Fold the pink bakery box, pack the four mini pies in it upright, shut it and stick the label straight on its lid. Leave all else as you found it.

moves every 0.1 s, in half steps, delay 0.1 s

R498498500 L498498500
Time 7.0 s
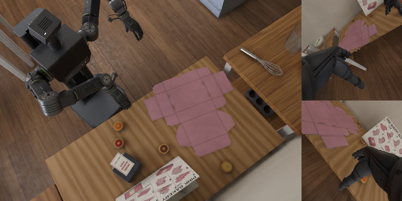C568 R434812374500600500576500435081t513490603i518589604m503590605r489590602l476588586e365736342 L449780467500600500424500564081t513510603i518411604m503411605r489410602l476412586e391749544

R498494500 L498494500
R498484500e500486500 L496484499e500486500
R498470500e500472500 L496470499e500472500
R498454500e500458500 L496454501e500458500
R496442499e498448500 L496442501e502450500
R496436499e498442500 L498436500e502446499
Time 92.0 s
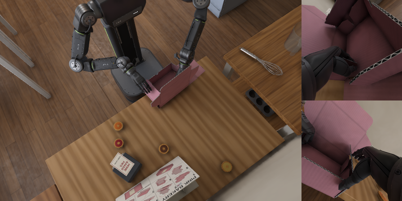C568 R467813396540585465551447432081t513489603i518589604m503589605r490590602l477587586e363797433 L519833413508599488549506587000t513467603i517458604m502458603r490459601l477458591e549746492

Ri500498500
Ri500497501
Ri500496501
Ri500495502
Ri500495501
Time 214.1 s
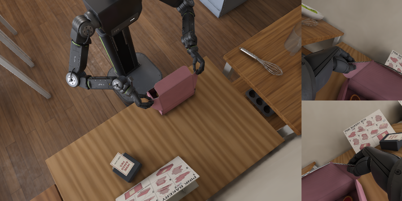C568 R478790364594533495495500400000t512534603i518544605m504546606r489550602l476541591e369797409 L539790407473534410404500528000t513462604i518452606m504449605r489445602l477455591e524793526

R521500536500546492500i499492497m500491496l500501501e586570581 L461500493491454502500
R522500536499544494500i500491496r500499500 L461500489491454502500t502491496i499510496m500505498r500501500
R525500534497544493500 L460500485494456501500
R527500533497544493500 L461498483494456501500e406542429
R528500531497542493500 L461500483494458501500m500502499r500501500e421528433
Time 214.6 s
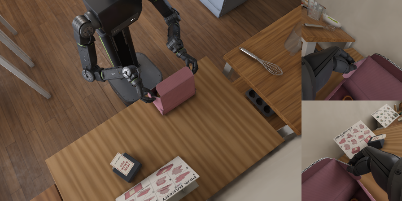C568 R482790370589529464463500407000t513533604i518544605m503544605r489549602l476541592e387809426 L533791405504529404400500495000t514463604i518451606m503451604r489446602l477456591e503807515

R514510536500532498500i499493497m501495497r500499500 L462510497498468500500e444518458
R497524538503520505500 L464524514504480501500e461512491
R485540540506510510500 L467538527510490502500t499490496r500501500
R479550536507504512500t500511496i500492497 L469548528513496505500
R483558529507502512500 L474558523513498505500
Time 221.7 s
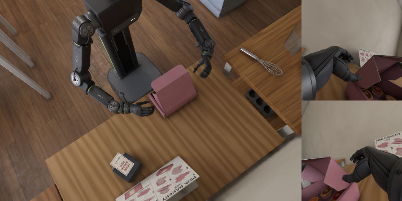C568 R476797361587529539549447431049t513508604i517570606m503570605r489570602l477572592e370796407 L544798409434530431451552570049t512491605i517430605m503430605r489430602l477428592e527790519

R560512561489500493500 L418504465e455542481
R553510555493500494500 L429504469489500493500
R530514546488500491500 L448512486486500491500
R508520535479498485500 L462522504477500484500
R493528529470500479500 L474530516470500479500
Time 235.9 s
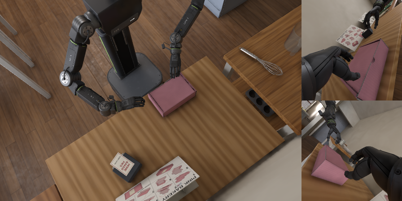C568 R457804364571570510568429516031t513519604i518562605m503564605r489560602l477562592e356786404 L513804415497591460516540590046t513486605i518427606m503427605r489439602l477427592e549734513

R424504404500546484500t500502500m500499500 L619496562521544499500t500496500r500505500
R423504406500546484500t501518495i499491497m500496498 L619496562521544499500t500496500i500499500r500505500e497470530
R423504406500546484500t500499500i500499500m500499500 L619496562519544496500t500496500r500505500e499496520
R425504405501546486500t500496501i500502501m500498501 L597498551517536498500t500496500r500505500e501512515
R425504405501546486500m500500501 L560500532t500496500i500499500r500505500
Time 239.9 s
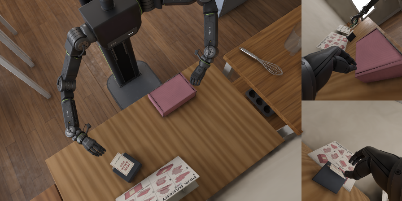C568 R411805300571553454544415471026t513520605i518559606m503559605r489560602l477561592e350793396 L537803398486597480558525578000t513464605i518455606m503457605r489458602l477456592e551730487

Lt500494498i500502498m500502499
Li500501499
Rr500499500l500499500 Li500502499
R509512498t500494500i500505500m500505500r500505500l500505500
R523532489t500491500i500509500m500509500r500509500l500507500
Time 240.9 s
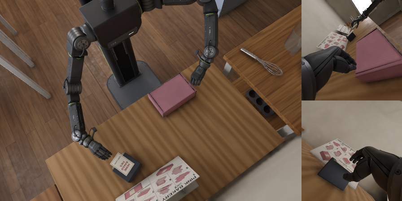C568 R418816296572553454544415471044t513511605i518567606m503568605r489568602l477569592e361796391 L537803397486597480557525578000t512463604i518455605m503458605r489458602l477456592e551730487

R500500502
hold
hold
R514498491t500504500i500496500m500496500r500497500l500497500
R529498482t500506500i500495500m500495500r500495500l500496500
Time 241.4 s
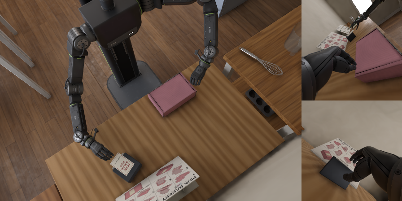C568 R419816296571553454544415471044t513511605i518567606m503568605r489568602l477569592e362796390 L537803398486597480557525578000t512463604i518455605m503458605r489458602l477456592e551730487

R543498475i500495500m500495500l500496500
R545500475t500505500i500494500m500495500r500495500l500496500
R531498482t500504500i500493500m500495500r500495500l500496500
Rt500504500i500493500m500495500l500496500
Rt500504500i500493500m500495500r500496500l500496500
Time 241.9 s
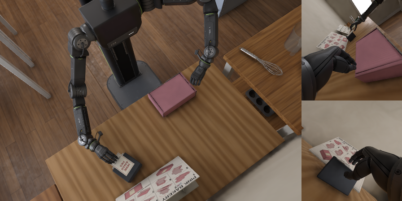C568 R426817291571553454544415471027t513519605i518558606m503559605r489561602l477563592e369794385 L537803398486597480557525578000t512463604i518455605m503458605r489458602l477456592e551730487

R500498502t500504500i500493500m500495500r500496500l500495500
Rt500505500i500493500m500495500r500496500l500495500
Rt500505500i500493500m500495500r500496500l500495500
Rt500505500i500493500m500495500r500496500l500495500
Rt499505500i500493499m500495500r500496500l500495500
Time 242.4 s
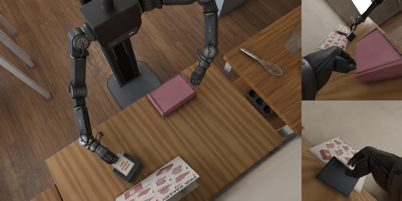C568 R427817291571553454544415471012t513525605i518548606m503552605r489555602l477556592e369794385 L537803398486597480557525578000t512463604i518455605m503458605r489458602l477456592e551730487

Rt499505500m500495500r500496500l500495500
Rt500505500i500497499m500494500r500496500l500494500
Rm500494500r500496500l500494500
Rt501508497i499494498m500498499r500494500l500492500
Rt503524489i498485493m500495496r500490500l500493500
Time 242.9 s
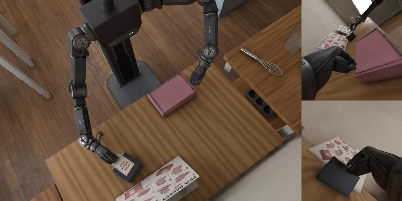C568 R427816291571553454544415471002t513530605i518544606m503545606r489548602l477547592e369794385 L537803398486597480558525578000t512463604i518455605m503458605r489458602l477456592e551730487

Rt505536478i497477488m501491493
Rt505535477i497474485m501488493
R500502502r502492496l500498500
Rr502491496
Ri497474485
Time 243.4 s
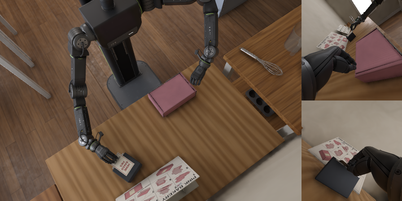C568 R427816291571552453544415472000t513535603i518543606m505544604r489543603l477541592e369794385 L537803398486597480557525578000t512463604i518455605m503458605r489458602l477456592e551730487

Rr502492496
hold
R495500505
R488490509500500498500
R478480513497500495500
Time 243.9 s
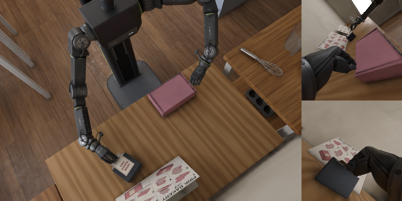C568 R427815291571552453544415472000t513535603i518543606m505544604r490542603l477540592e368795385 L537803398486597480557525578000t512463604i518455605m503458605r489458602l477456592e551730487

R473472518496500493500
R464458524496500493500m499492495l501499499
R459446525494500490500
R456434529494500488500t504530481i497473484
R454428530493500488500t503527483i497470482m503490494r500498499
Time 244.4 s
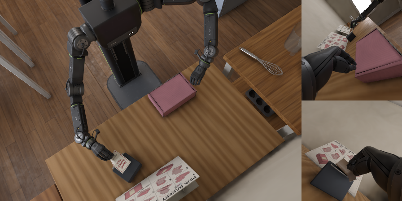C568 R420808295574547452539412474000t514539601i518545606m501544604r491537600l478539591e360795391 L537803398486597480558525578000t512463604i518455605m503458605r489458602l477456592e551730487

R454424532493500488500m503489494r500501500e457500533
R452424532491498488500
R459436527493498488500
R476460517
Rt502528482m497488493r499501501
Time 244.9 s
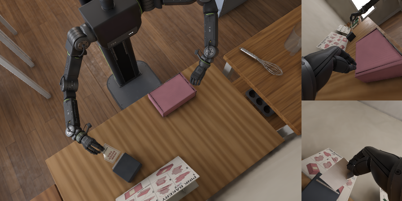C568 R411793301577538449532408479000t515538602i518544606m507544605r491537600l478539591e352795397 L537803398486597480558525578000t512463604i518455605m503458605r489458602l477456592e551730487

hold
hold
hold
Ri497470482m502489494r500499500
Re516512502
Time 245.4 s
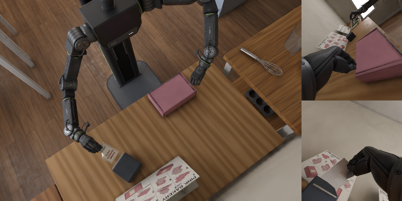C568 R411792301578537450531407480000t513538602i518544606m502544605r490537600l478539591e352795397 L537803398486597480558525578000t512463604i518455605m503458605r489458602l477456592e551730487

Re532522505
Rt503527483m501488493e546528506
R514500518500502500500e545532521
R545500547500506502500e532536548
R572500578500510502500e520540572
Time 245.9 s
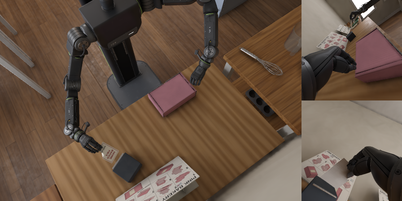C568 R412792302578537449531407480000t513538602i518544606m504545605r490537600l478539591e359801401 L537803398486597480557525578000t512463604i518455605m503458605r489458602l477456592e551730487

R591498597498512501500e515538586
R595498604498512501500e516532584
R597498604498512501500
R596498602498510501500t502527484i497470481m500487492
R596498602496510501500
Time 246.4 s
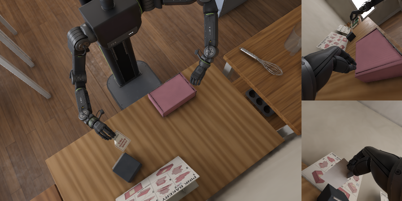C568 R432792321572539442531408478000t513538602i518544606m504545605r490537600l478539591e362807418 L537803398486597480558525578000t512463604i518455605m503458605r489458602l477456592e551730487

R596498602496510501500
R596498602496510501500
R596498602498510500500
R596498602498510500500e504502507
R596498602498510501500e512504501
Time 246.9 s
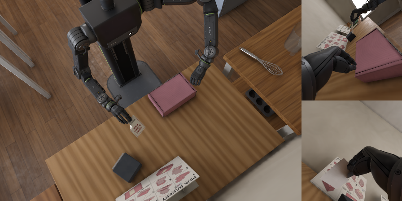C568 R453792342566538435531408477000t513538602i518543606m505545605r490537600l478539591e365809427 L537803398486597480558525578000t512463604i518455605m503458605r489458602l477456592e551730487

R596498602498510501500e534510512
R596498602498510501500e556516523
R597500603500510502500e560516514
R597498603498510501500e559512493
R596500602498510501500e563508477
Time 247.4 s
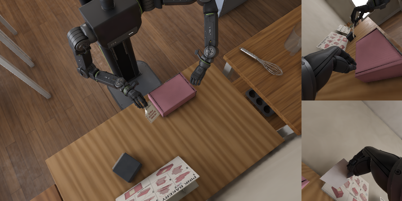C568 R474792363560538429529408476000t513537602i518543606m505545605r490537600l478539591e374812430 L537803398486597480557525578000t512463604i518455605m503458605r489458602l477456592e551730487

R594500600498510501500e572506472
R594500600499510504500e584504474
R594500602499510504500e595502499
R596498602497510503500e603496524
R580504588498508501500e592494521
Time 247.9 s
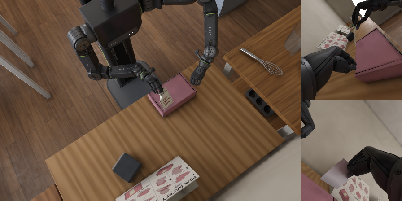C568 R495792384552538424529408474000t513537602i518543606m505545605r490537600l478539591e392813427 L537803398486597480557525578000t512463604i518455605m503458605r489458602l477456592e551730487

R549516556t502527484m500486491r500500501e557494501
R519528525e522496487
R501536504
R494538501502500500500 L493500496
R490540508503500503500 L487504495
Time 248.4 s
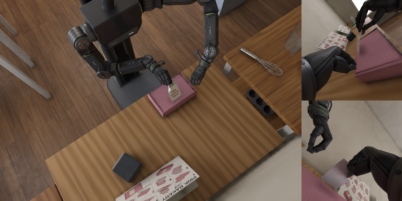C568 R503797393550537422529408475000t512537602i518543606m503544605r490537601l478539591e399812427 L537803398486597480558525578000t512463604i518455605m503458605r489458602l477456592e551730487

R489538514507500506500 L482506490
R488536516510500509500 L476508486e500514490
R486532515516502512500 L475508484
R486528515520502513500 L475508486500502500500
R489522514520502513500e496502518 L480506487
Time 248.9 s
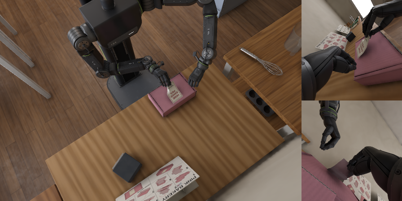C568 R501805396547545424533411468000t512537602i518543606m503544605r490537601l478539591e397812431 L533805395486597480558525578000t512463604i518455605m503458605r489458602l477456592e551732484

R491514510e499500506
Re502500499
Ri496470480
L496498501
hold
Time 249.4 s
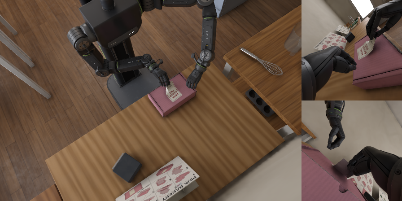C568 R500808398545552427537415462000t512537602i518543606m503544605r490537601l478539591e396812432 L532806394485597480558525578000t512463604i518455605m503458605r489458602l477456592e551732483

hold
Rt503527484i496472481
R496498499
L496498499
R496498499
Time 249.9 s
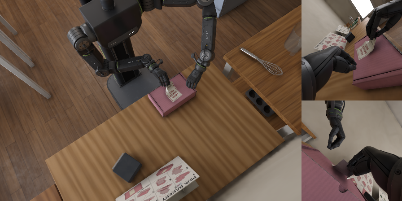C568 R500808397545552427537415462000t512537603i518542605m503544605r490537601l478539591e396812432 L531806394485597480558525578000t512463604i518455605m503458605r489458602l477456592e551732483

R496498499
hold
hold
hold
R504486493497500495500
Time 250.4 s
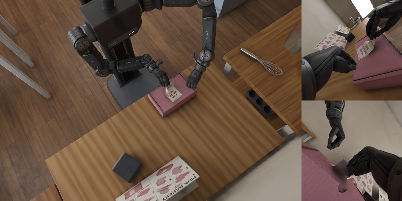C568 R500808397545552427537415462000t512537603i518542605m503544605r490537601l478539591e396812432 L531806394485597480558525578000t512463604i518455605m503458605r489458602l477456592e551732483

R510470484492500490500
R514458476489500487500t505528484
R514454476487498485500
R511452480487498485500
R508454483487498485500
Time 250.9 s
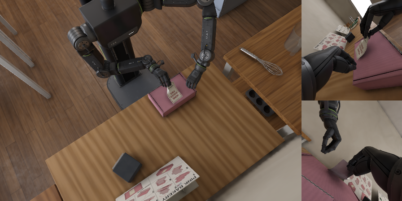C568 R503801393548544425531411467000t512536603i518542605m503544605r490537601l478539591e399812427 L531806394485597480558525578000t512463604i518455605m503458605r489458602l477456592e551732483

R505466489
R501482494496500493500
hold
hold
hold
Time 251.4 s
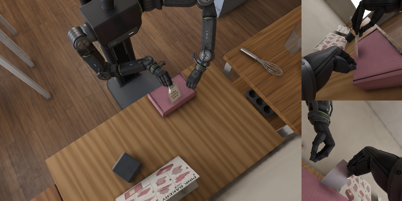C568 R504795392551538423525407472000t512536603i518541605m503544605r490537601l478539591e400811425 L531806394485597480558525578000t512463604i518455605m503458605r489458602l477456592e551732483

R501498502501508496500e516496493
R505498505504514493500e533494491
R508498508507520489500e545490490
R509498506509520488500e547488492
R505498505506516491500e536490494
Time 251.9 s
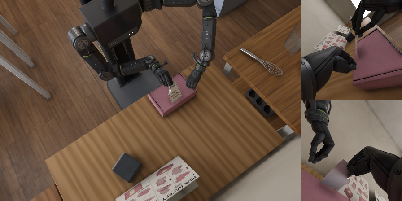C568 R505795392547537420519407468000t512536603i518541605m503544605r490537601l478539591e406810424 L531806394485597480558525578000t512463604i518455605m503458605r489458602l477456592e551732483

R501498502
hold
hold
hold
R498502501
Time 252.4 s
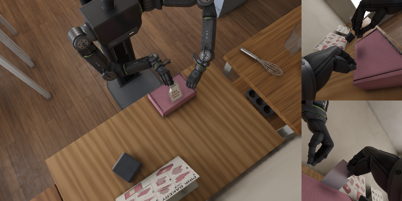C568 R506795392543538418514407465000t512536603i518541605m503544605r490537601l478539591e408809423 L531806394485597480558525578000t512463604i518455605m503458605r489458602l477456592e551732483

R498506500e503498486 L498498501
R498508500e504496481
R498510500e503496476
R492518508501498502500e497496477
R486524517503494503500
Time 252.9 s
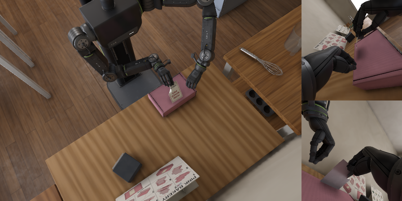C568 R506798393543538418515407465000t512536603i518541605m503544605r490537601l478539591e409809420 L531806394485597480558525578000t512463604i518455605m503458605r489458602l477456592e551732483

R479530520505494505500t505528483i496472481m502485490e476508507
R479534520509494506500e471512528
R481534518514494509500e472512534
R484532517518494512500
R487528513518494512500
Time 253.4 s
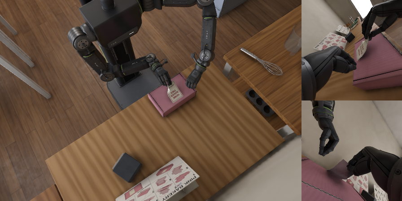C568 R502805397545546424522411459000t512536603i518541605m503544605r490537601l478539591e403811424 L531806394485597480558525578000t512463604i518455605m503458605r489458602l477456592e551732483

R490522508514496509500
R493514504
R495506503
hold
Rt505528484i496473482m501486491r501498499
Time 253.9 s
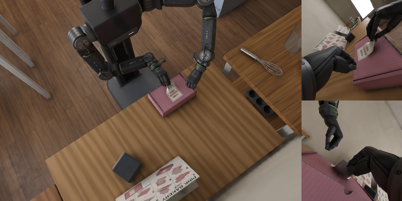C568 R501808398544553427526415454000t512537603i518541605m503545605r490537601l478539591e401811425 L531806394485597480558525578000t512463604i518455605m503458605r489458602l477456592e551732483

hold
hold
R498498500500504500500 L475500484
R500498500500506500500e515496495 L452502466
R500500500500510500500e521494490 L433506454
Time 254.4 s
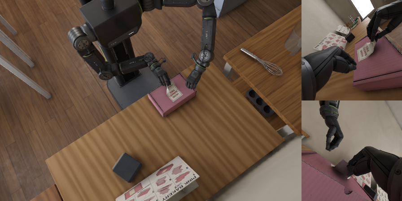C568 R501808398543553427525415454000t512536603i518541605m504545605r491535601l478539591e402811425 L528806392485597480558525578000t512463604i518455605m503458605r489458602l477456592e550732480

R500500500500510500500r500498499e523494489 L427510450
R500498500502510499500e523494491 L427516450
R502498500502510500500 L433518454
Rr500501500 L452514468
R500498500500504500500
